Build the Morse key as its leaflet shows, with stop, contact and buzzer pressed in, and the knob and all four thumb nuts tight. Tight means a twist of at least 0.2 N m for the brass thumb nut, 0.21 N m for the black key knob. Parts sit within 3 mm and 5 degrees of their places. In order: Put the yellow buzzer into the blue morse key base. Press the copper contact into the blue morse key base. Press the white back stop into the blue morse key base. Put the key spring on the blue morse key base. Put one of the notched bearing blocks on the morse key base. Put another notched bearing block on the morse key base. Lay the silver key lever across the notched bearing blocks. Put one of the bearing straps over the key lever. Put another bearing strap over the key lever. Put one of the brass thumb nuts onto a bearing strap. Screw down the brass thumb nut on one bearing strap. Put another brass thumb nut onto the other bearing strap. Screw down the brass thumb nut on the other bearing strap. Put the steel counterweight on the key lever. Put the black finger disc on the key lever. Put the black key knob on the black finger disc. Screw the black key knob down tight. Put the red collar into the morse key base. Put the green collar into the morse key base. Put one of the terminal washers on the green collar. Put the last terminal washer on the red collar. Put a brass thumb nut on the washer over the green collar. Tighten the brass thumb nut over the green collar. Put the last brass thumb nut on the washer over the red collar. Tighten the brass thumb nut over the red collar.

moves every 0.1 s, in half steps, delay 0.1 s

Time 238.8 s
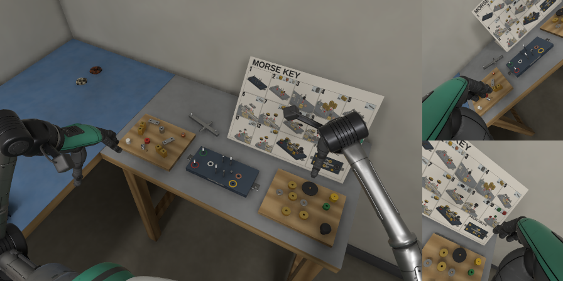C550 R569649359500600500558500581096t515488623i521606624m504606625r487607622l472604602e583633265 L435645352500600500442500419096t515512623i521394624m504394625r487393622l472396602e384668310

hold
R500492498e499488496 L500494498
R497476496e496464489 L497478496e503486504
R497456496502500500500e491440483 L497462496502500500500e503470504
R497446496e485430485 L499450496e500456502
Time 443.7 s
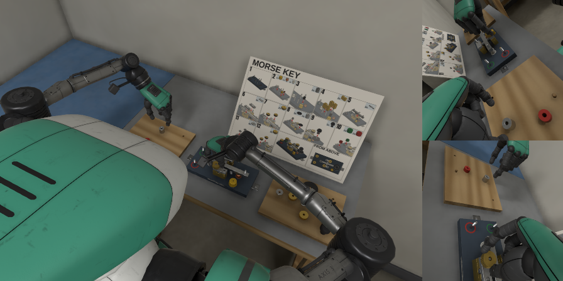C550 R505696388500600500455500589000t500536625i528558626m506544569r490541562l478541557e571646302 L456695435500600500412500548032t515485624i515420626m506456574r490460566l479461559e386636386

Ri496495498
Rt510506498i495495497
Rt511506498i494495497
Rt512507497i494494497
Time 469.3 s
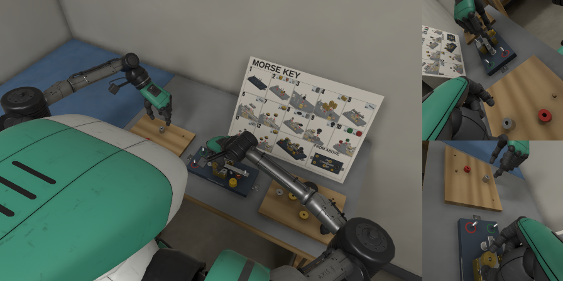C550 R505696388500600500455500589013t515528624i515568625m507544570r490541563l479540557e571646302 L456695435500600500412500548032t515485624i515421626m506456574r490460566l479461559e386636386

Rt494498500i506502500
Rt488502500i512497500
Rt485507500i514494500
Rt490508500i510492500
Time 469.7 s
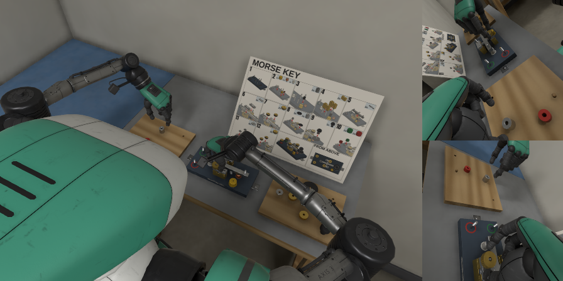C550 R505696388500600500455500589013t503528625i527567625m507544570r490541563l479540557e571646302 L456695435500600500412500548032t515485624i515421626m506456574r490460566l479461559e386636386

Rt497509499i502492499
Rt505510499i496491498
Rt508510499i494490498
Rt509506500i496494499
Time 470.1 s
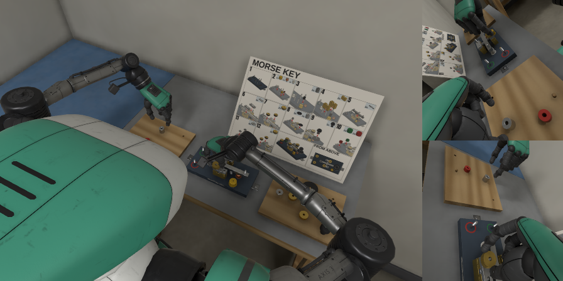C550 R505696388500600500455500589001t501536624i528559625m507544570r490541563l479540557e571646302 L456695435500600500412500548032t515485624i515421626m506456574r490460566l479461559e386636386

hold
Rt509506499i496495498
Rt510506498i495495497
Rt511506498i494496497
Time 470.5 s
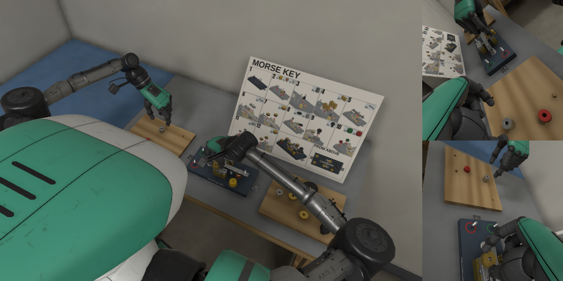C550 R505696388500600500455500589004t503533625i526561625m507544570r490541563l479540557e571646302 L456695435500600500412500548032t515485624i515421626m506456574r490460566l479461559e386636386

Rt511507498i493495498
Rt511508498i494494498
Rt510509497i495492497
Rt509510497i497491497
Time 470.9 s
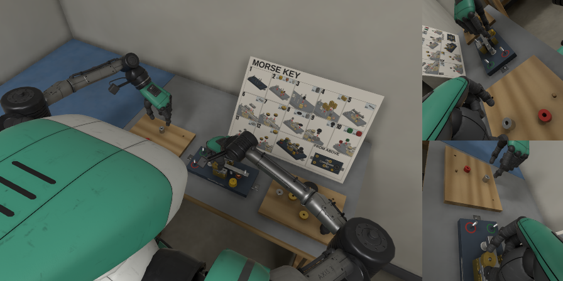C550 R505696388500600500455500589009t512530625i518565625m507544570r490541563l479540557e571646302 L456695435500600500412500548032t515485624i515421626m506456574r490460566l479461559e386636386

Rt503499500i497501500
Rt502496500i499504500
Rt501495500i500505500
Rt497497500i504503500
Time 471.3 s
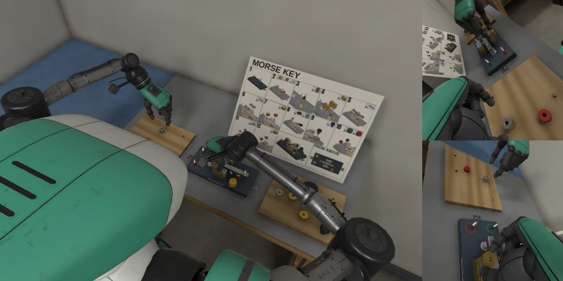C550 R505696388500600500455500589014t515527625i515569625m507544570r490541563l479540557e571646302 L456695435500600500412500548032t515485624i515421626m506456574r490460566l479461559e386636386

Rt490500500i510500500
Rt485505500i513495500
Rt486508500i512493500
Rt494508499i506492499
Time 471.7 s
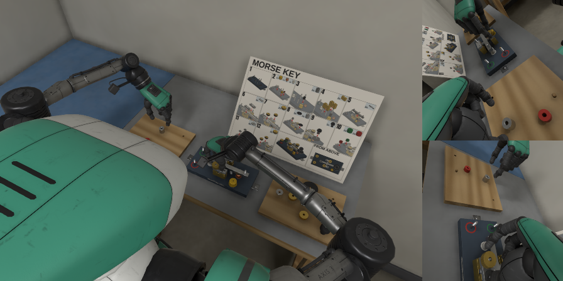C550 R505696388500600500455500589010t500529625i529566625m507544570r490541563l479540557e571646302 L456695435500600500412500548032t515485624i515421626m506456574r490460566l479461559e386636386

Rt503510499i499491499
R500500500t508511499i495490498
Rt509507500i494493498
hold
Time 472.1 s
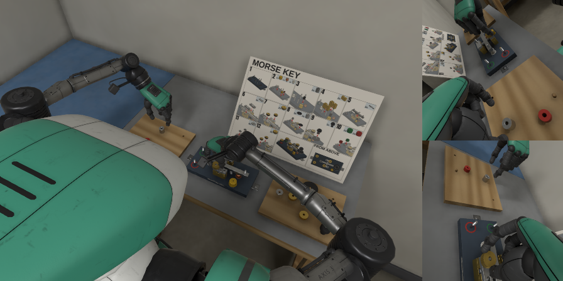C550 R505696388500600500455500589001t501535625i528559625m507544570r490541563l479540557e571646302 L456695435500600500412500548032t515485624i515421626m506456574r490460566l479461559e386636386

Rt509506499i496495498
Rt510506499i496495498
Rt511506498i495495498
Rt511507498i494495498
